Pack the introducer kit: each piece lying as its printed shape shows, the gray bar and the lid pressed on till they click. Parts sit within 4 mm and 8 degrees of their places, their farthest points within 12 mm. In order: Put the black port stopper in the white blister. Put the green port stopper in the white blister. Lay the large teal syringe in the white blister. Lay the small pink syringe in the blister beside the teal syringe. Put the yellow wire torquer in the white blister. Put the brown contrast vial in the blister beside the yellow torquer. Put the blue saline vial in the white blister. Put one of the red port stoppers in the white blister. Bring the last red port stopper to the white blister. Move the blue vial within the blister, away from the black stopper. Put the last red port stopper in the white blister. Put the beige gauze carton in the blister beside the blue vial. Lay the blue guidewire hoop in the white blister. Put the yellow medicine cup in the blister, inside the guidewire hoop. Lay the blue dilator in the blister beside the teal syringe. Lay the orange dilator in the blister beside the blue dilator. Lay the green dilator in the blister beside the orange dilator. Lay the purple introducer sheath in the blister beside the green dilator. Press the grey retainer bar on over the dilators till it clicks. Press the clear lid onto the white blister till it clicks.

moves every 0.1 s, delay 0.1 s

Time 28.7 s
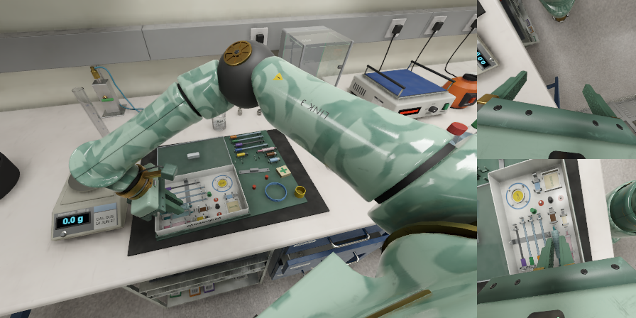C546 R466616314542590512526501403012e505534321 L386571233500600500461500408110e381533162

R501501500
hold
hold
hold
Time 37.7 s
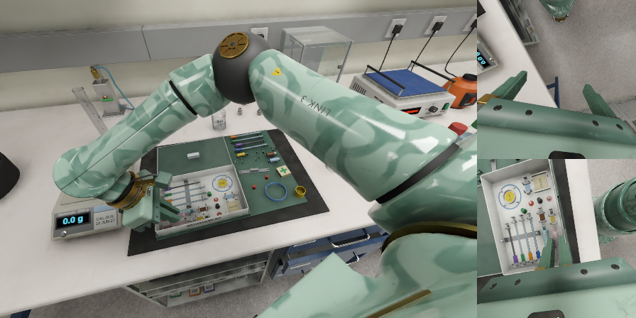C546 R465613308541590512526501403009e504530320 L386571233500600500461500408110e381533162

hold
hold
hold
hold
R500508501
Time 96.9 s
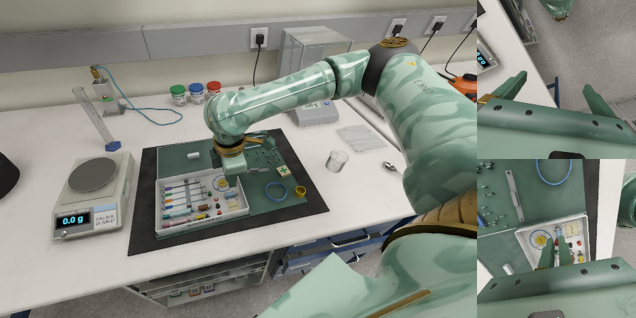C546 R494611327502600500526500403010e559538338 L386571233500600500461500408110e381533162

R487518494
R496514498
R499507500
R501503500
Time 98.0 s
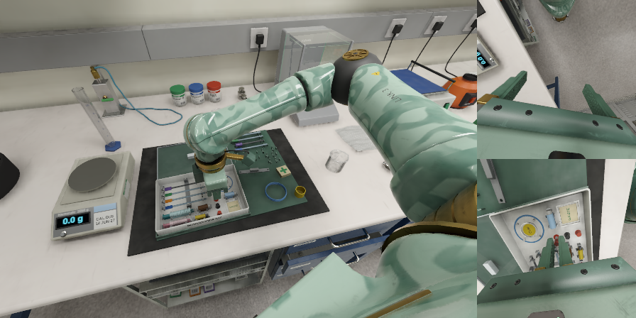C546 R488618325501600501526500403010e555542338 L386571233500600500461500408110e381533162

R500504500
R500509500
R500509500
R500507500
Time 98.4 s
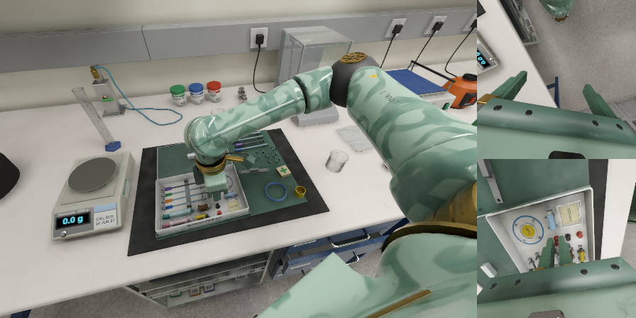C546 R488621325501600500526500403010e554544338 L386571233500600500461500408110e381533162

R500504500
R501502500
R501501500
hold
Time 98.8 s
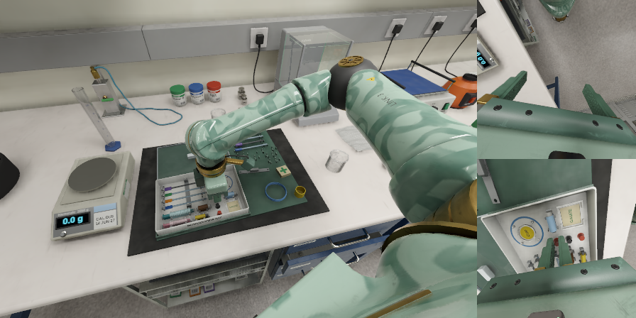C546 R488623326501600501526500403010e554545338 L386571233500600500461500408110e381533162

hold
R500500500499500500510
R500500500499500500504
R500498499
R500492499
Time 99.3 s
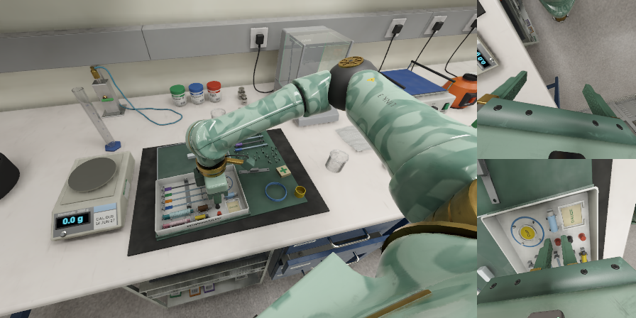C546 R488623326501600500526499403014e554545338 L386571233500600500461500408110e381533162

R502485501
R512480506501499500500
R523479511500498499529
R535486517500497499500
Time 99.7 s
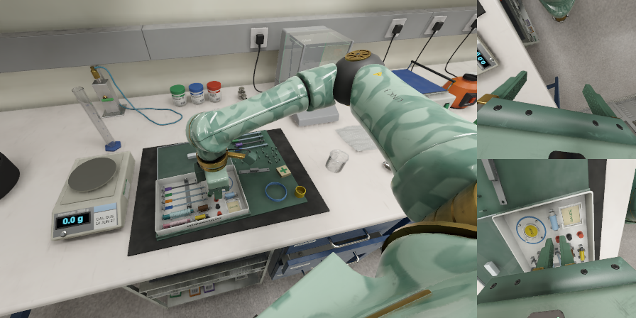C546 R491616327501600500527500404014e561540338 L386571233500600500461500408110e381533162

R544495521500496500500
R548500523500496500500
R549500524500496500500e547499485
R548500523500496499500
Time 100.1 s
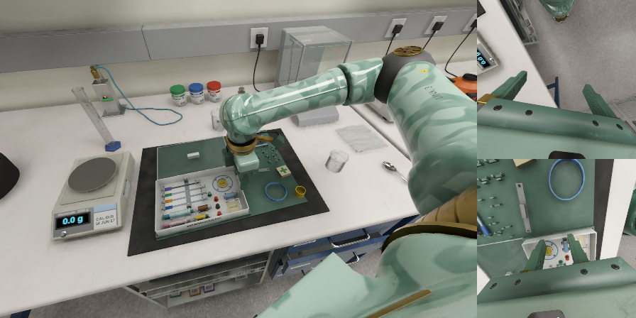C546 R510614336501600500532499405043e581540333 L386571233500600500461500408110e381533162

R548501523500496499500
R547503523500497499500
R543503521500497500500
R533504516
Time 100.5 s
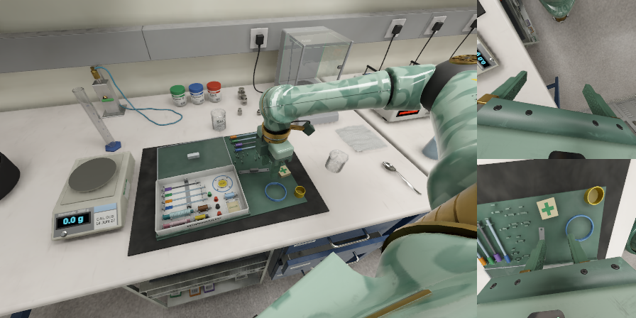C546 R528615345501600499537499407043e594541327 L386572233500600500461500408110e381533162

R521505510500498499500
R510505505
R503504502
hold
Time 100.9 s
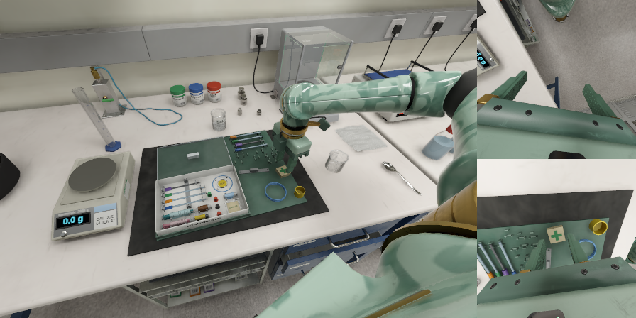C546 R539617350502600499540498408043e601542322 L386572233500600500461500408110e381533162

hold
hold
hold
R500507499501501501500
R500513498
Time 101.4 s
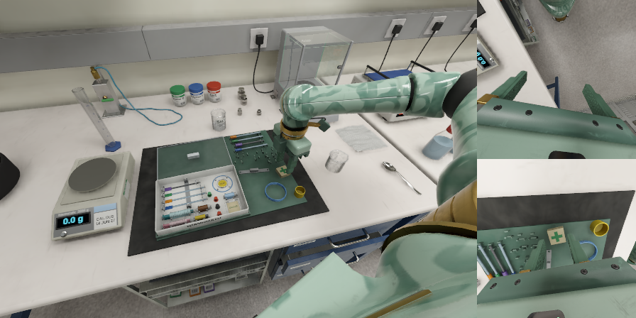C546 R538618350501600499539499408043e601542322 L386572233500600500461500408110e381533162

R500513499
R500509500
R500506500
R500504500
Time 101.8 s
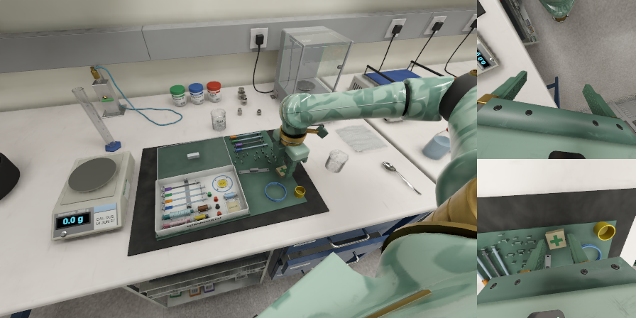C546 R538623349501600500539499408043e600544323 L386572233500600500461500408110e381533162

hold
hold
R500500499500500500488
hold
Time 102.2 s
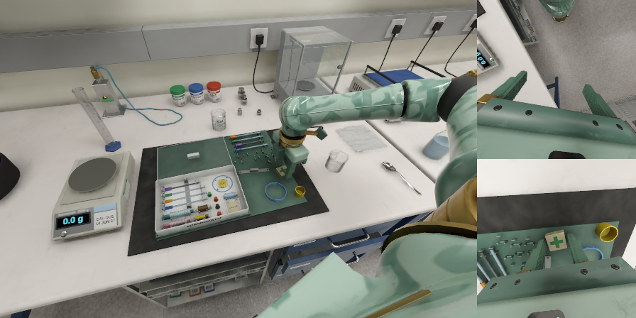C546 R538624349501600500539499408043e600544323 L386572233500600500461500408110e381533162

hold
hold
R500498500
R500492499500499500500
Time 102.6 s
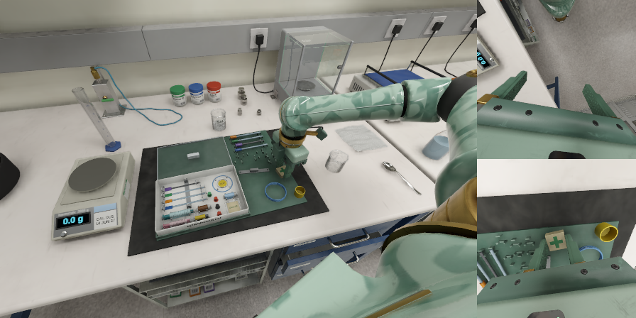C546 R538624349501600500539499408034e600544323 L386572233500600500461500408110e381533162

R498486498500497500500
R493483494500492500500
R487484490500487500500
R484488488500483500500
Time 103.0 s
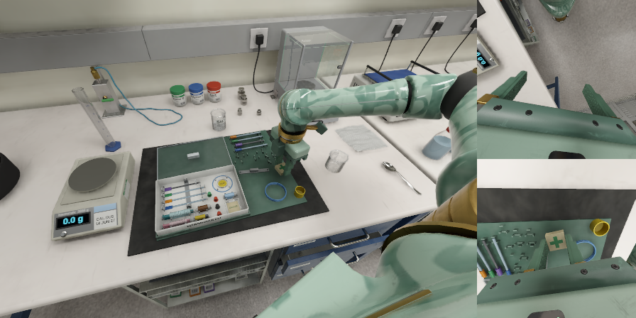C546 R535617347501600500549499413034e600542323 L386572233500600500461500408110e381533162

R483491487500482500500
R483493486500482500500
R482494486500482500500e489496508
R482496486500481500500e486495509
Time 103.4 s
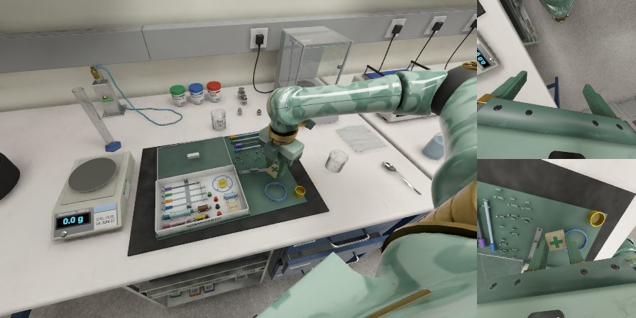C546 R528614341501600500571499430034e595541326 L386572233500600500461500408110e381533162

R482497487500481500500
R483497486500482500500
R483498486499482500500
R482498486499482500500
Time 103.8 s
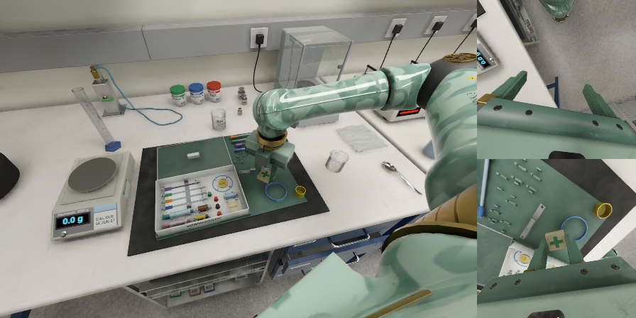C546 R521613336501600500586499449034e591540329 L386571233500600500461500408110e381533162

R482499486500482501500
R483499486500481501500
R483499486500481500500
R483500486500482500500
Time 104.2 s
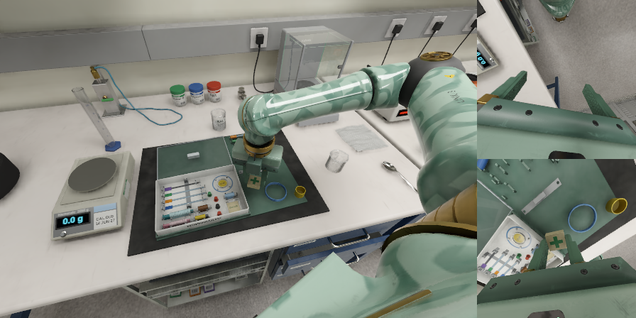C546 R512612330501600500598499479034e581541333 L386571233500600500461500408110e381533162

R482500486500482500500
R483499487500482500500
R483499487500482500500
R484500487500483501500
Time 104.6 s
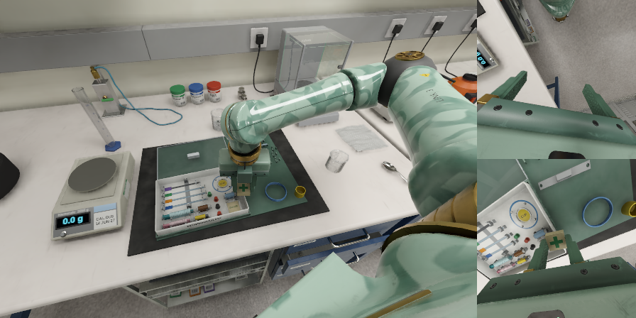C546 R505612325501600500600499503034e575542335 L386571233500600500461500408110e381533162

R485501488500484501500
R489504491500488500500
R493507494500493500500
R497506497
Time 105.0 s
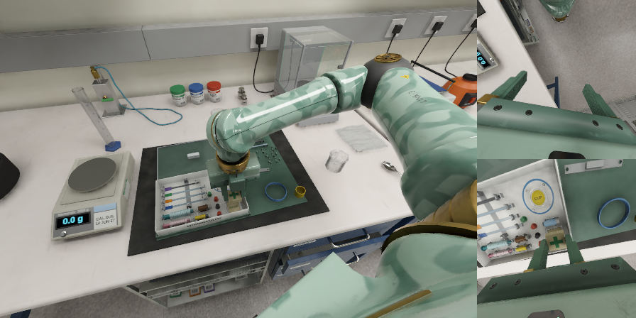C546 R499614320501600500597499525034e567544337 L386571233500600500461500408110e381533162

R499504499500499500500
R500503500
hold
hold
